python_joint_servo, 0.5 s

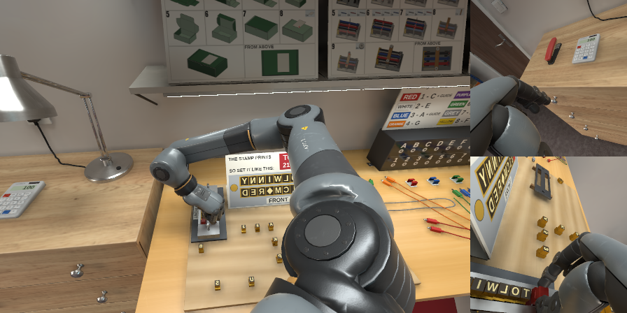R joints 58 75 -76 90 -88 105 6, 418 -342 940, 0 0 -100, -93 -37 0, 1, tips 16 34 123, 24 58 124, 6 45 64, -14 43 56. L joints 42 56 -21 124 51 -99 50, 569 209 1182, 0 0 -100, -100 0 0, 96, tips 17 13 122, 29 -106 123, 6 -107 125, -18 -107 121. Torso joints 724. Base. Head -51 38. Camera 105 -67 1493, 50 -62 -61, -78 -63 0
right.servo_j([1.011, 1.302, -1.330, 1.574, -1.530, 1.830, 0.103])
right.gripper.move(0.001)
right.move_thumb(0.016, 0.034, 0.123)
right.move_index(0.024, 0.058, 0.124)
right.move_middle(0.006, 0.045, 0.064)
right.move_ring(-0.014, 0.043, 0.056)
left.servo_j([0.740, 0.978, -0.358, 2.157, 0.889, -1.731, 0.875])
left.gripper.move(0.096)
left.move_thumb(0.017, 0.013, 0.122)
left.move_index(0.029, -0.106, 0.123)
left.move_middle(0.006, -0.107, 0.125)
left.move_ring(-0.018, -0.107, 0.121)
torso.move(0.724)
base.move(0.000, 0.000, 0.000)
head.move(-0.888, 0.656)

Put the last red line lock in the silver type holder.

right.servo_j([0.997, 1.293, -1.329, 1.546, -1.518, 1.816, 0.119])
right.gripper.move(0.000)
right.move_thumb(0.019, 0.045, 0.120)
right.move_index(0.024, 0.047, 0.120)
right.move_ring(-0.013, 0.043, 0.056)
head.move(-0.886, 0.656)
